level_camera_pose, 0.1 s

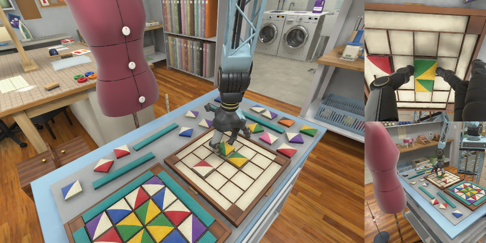R 141 505 530, 0 100 1, 75 -1 66, 52, tips 0 -39 176, 30 114 166, 0 36 178, -30 111 167. Base. Camera 563, -3 58 81, 100 5 0
R535626383500600501575499566052t500500500i500500500m500500500r500500500 B500500500

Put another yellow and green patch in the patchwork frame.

R535629382500600500575500566037t500503500m500495500
